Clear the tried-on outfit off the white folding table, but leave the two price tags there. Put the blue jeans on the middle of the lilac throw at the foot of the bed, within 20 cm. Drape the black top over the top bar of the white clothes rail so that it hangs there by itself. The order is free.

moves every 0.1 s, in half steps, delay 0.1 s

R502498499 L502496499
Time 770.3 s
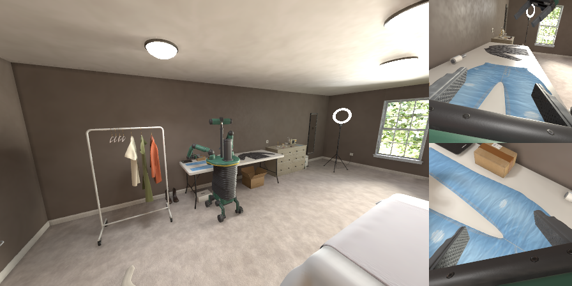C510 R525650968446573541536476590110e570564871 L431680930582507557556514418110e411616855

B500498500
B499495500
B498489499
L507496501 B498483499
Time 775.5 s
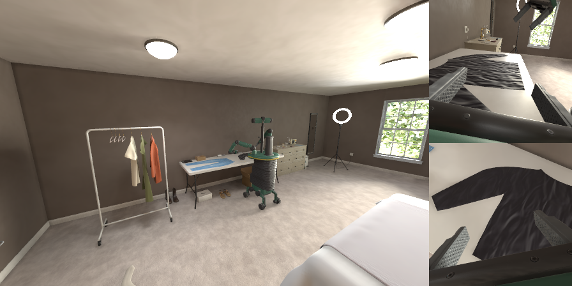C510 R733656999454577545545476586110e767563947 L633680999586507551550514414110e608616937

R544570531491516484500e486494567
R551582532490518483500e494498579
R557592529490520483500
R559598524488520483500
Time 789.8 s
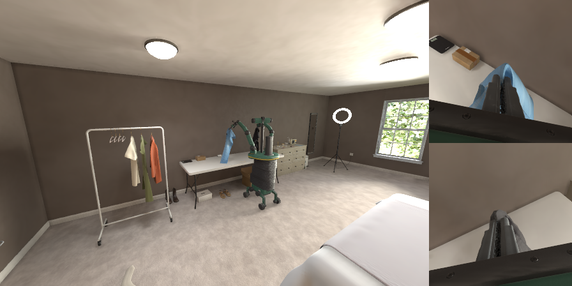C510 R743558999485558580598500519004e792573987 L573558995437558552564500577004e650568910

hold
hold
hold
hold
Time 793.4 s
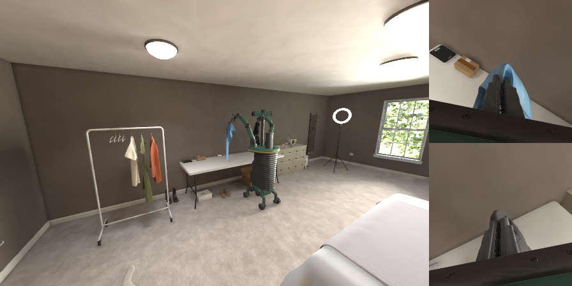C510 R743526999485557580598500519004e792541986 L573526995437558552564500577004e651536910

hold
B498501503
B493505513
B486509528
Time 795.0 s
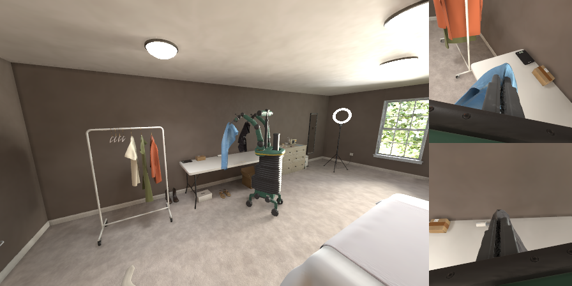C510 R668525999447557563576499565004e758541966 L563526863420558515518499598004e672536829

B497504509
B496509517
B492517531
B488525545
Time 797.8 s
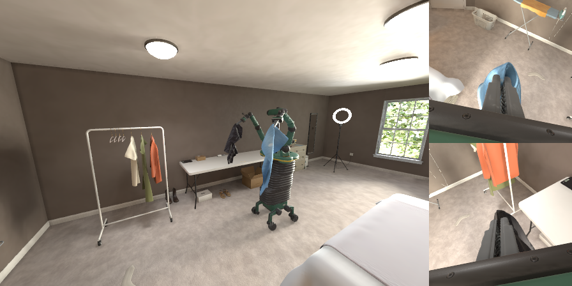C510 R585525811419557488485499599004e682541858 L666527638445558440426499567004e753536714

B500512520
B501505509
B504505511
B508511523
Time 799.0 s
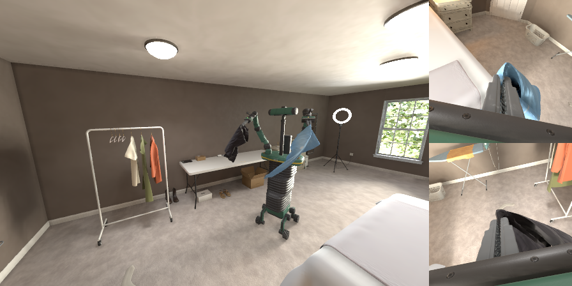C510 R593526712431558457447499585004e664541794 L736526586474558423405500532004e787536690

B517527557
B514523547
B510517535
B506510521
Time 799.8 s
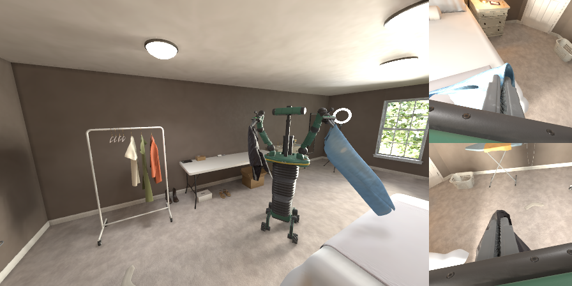C510 R607525671441557443431500572004e662542762 L773525575490557419401500512004e802536684

R504498485503500501500 B526514549
R513496481503500501500 B532518560
B535520567
B537521571
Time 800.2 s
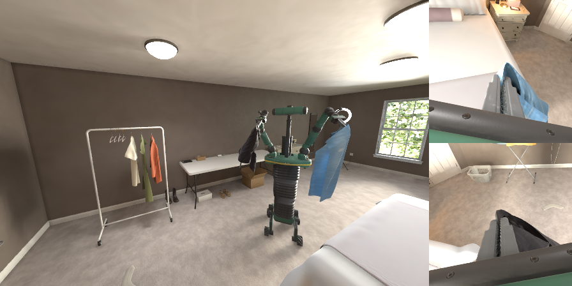C510 R621527630452558435420500559004e661541730 L801526564504558419400500495004e813536679

B538521573
B537520571
B533518565
B529516556
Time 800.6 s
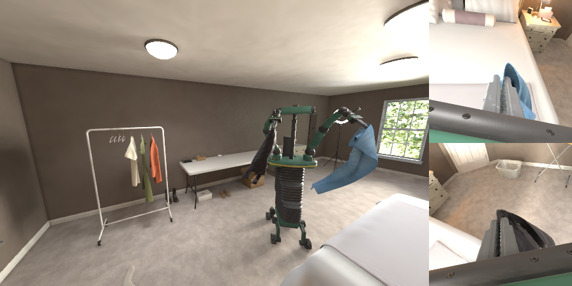C510 R650526587466558426409499541004e665541694 L839526560521558421403500474004e825536676

B524513545
B517509533
B509505519
B504501509
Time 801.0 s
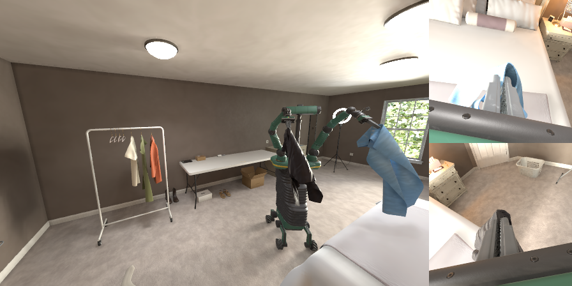C510 R668526568474558423405499531004e671541677 L860527561529558424407500464004e831536675

B507499512
B515499524
B523499539
B530499552
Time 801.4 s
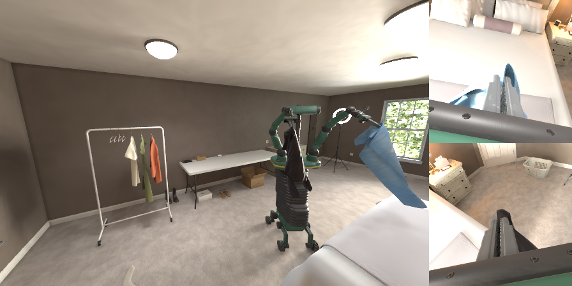C510 R674525559480558421403500524004e672541664 L866525566535557426410500457004e832536674

B537499561
B541500568
B543500572
B543500573
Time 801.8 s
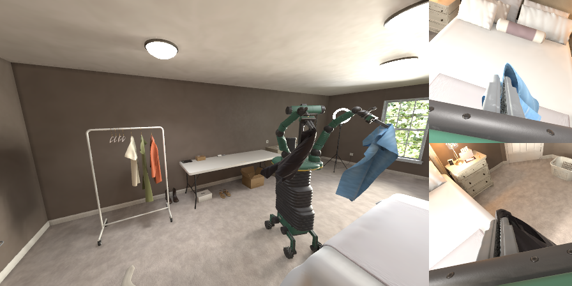C510 R705526526496558419400500504004e681541631 L891526571549558435420500440004e836536673

B541499571
B538499565
B533499556
B526499545
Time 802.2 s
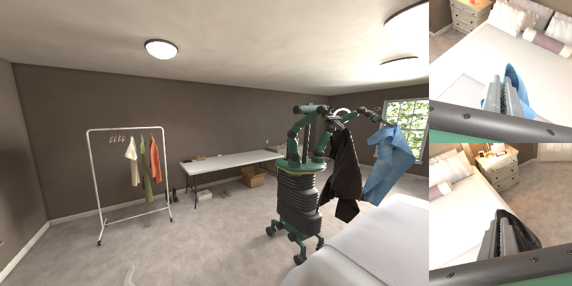C510 R741526502512558420401499485004e696541601 L915526584560558446433500426004e840536672

B519499533
B511499519
hold
hold
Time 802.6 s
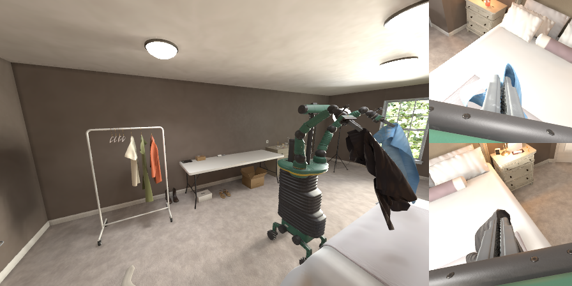C510 R755526497518558421402499478004e702541592 L923526589564558450438500421004e841536673

R488494508499500498500
hold
hold
hold
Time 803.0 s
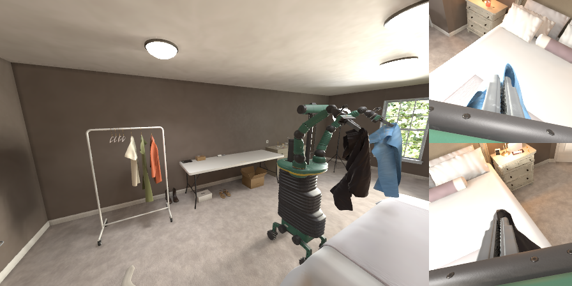C510 R753526498518558421402500478004e702541592 L921526590564558450438500421004e841536672

hold
hold
hold
R497496503500500500500 L495496504500500500500
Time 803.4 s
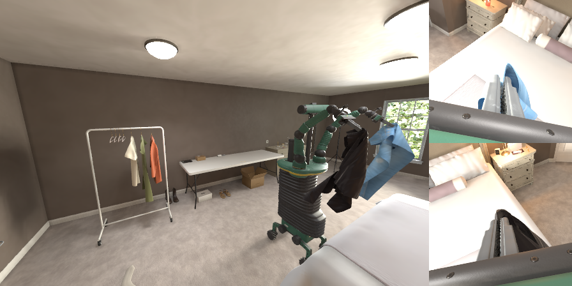C510 R753526498518558420402500478004e702541592 L921526590564558450438500421004e841536672

hold
L499496503
R498496505500500500500
hold
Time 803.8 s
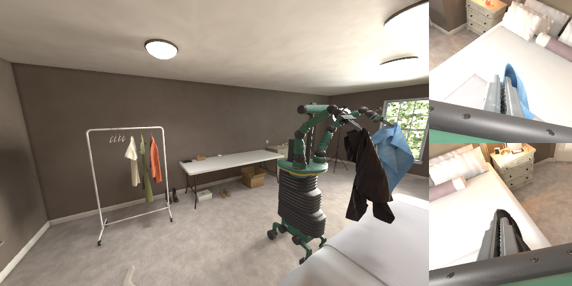C510 R754526497517559421402500478004e703541591 L921526589563559450438500422004e842536672

hold
hold
hold
R495496502
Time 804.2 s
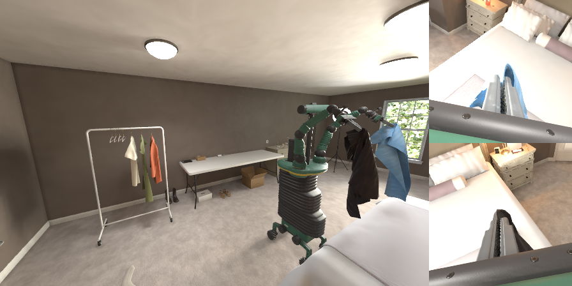C510 R754526498517559421402500479004e703541591 L921526590564559450438500422004e842536672

hold
hold
L505508491
L515526474499502498500
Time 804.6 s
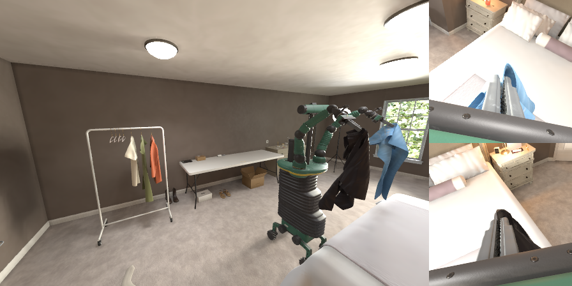C510 R753526498517559421402500479004e703541591 L922527589563559450438500422004e842536672

L528546455498504496500
L538558443
L544566437497504497500
L542566433497504497500
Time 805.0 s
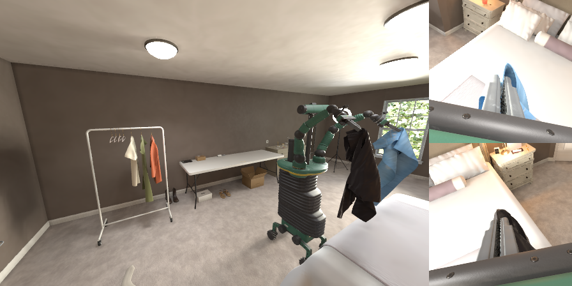C510 R753526497517559421402500479004e703541591 L930540577563558448436500423004e849539669

L537568435497506497500
L528568439497506497500
L512572444498506496500
L496572447498506496500
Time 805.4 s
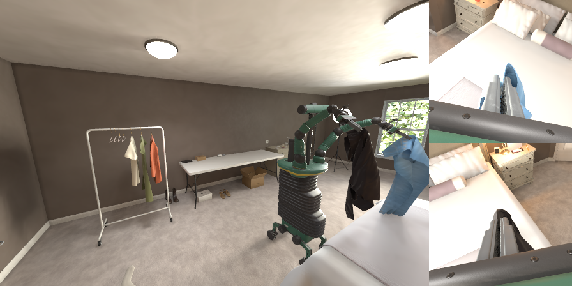C510 R754526497517559421402500479004e703541591 L936557563561557445433500426004e857544664

L479574453499508498500
L465576456500508500500
L450580461500510500500
L440582463500510500500
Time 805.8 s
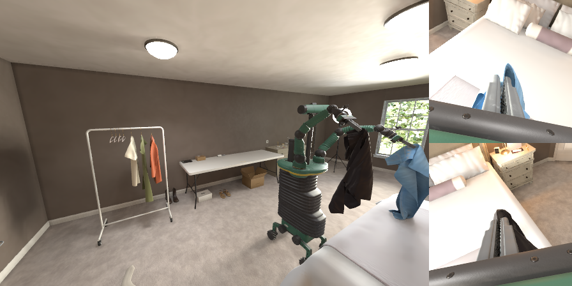C510 R754526497517559421402500479004e703541591 L931575552558557442429500430004e858545663

L437582467502510499500
L436582465503510501500
L436582465503510501500
L438582464501510502500
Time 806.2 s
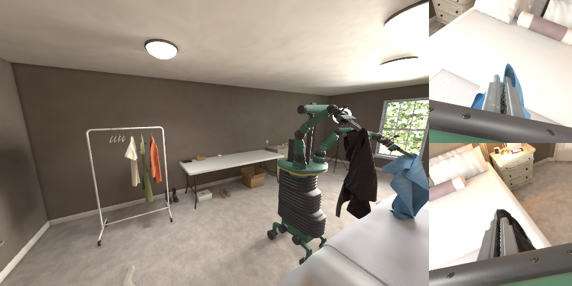C510 R753526497517559421402500479004e703541591 L918594544553558439424501435004e855543660

L439584466501510502500
L437584467501510502500
L437582467503510501500
L437582467503510501500
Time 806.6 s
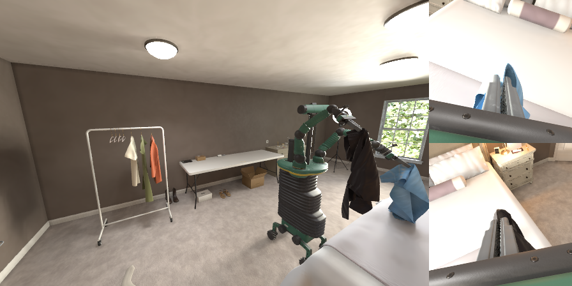C510 R753526497517559421402500479004e703541591 L905613536548560436420501441004e854544652

L439582466500510500500
L439582466500510500500
L439582466501510502500
L438584464501512502500
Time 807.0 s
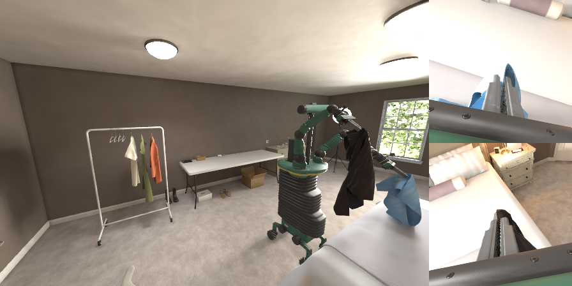C510 R753526497517559421402500479004e703541591 L892632528543561434416501446004e859551642

L439584466500512500500
L439582466500510500500
L439582466501510502500
L439582466501510502500
